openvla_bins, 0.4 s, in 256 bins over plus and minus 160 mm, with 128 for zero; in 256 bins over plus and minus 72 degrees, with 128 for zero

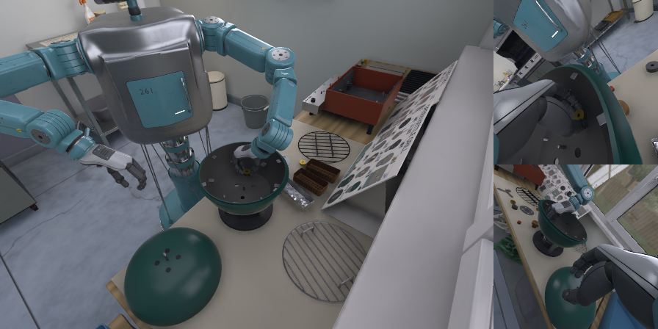R -314 53 683, 15 73 66, 97 3 -25, 33, tips 15 23 124, 23 71 125, 7 71 125. L 2 24 837, 4 73 68, 88 30 -38, 18, tips 16 -32 124, 24 -66 125, 6 -63 125. Base. Camera 1492, -5 -73 -68

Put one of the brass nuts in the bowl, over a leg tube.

128 128 128 128 128 128 87 128 128 128 128 128 128 128 128 128 130 126 127 132 108 106 63 128 132 128 128 125 128 128 125 128 128 128 128
